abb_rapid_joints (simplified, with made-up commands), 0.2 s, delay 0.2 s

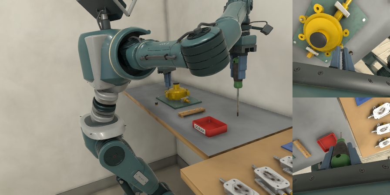R joints 109 90 -87 118 -79 111 -131, 319 -418 229, -2 -1 -100, -32 -95 2, 32. L joints 90 32 -92 119 90 -87 18, 357 73 111, 0 -2 -100, -93 -36 1, 7. Torso joints 403. Base. Camera -234 -866 380, 41 87 -29, 88 -46 -11
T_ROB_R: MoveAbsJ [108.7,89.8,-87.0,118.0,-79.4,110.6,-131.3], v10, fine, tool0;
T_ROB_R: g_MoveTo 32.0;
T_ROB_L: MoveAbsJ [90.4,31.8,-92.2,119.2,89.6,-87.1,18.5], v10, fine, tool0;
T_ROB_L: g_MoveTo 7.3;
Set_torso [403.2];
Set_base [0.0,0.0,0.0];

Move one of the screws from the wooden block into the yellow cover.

T_ROB_R: MoveAbsJ [108.9,89.7,-86.8,117.9,-79.3,110.8,-131.3], v10, fine, tool0;
T_ROB_R: g_MoveTo 0.0;
T_ROB_L: MoveAbsJ [89.6,41.6,-94.4,120.4,87.4,-85.7,27.4], v200, fine, tool0;
T_ROB_L: g_MoveTo 0.0;
Set_torso [401.6];
Set_base [-0.1,0.0,0.0];
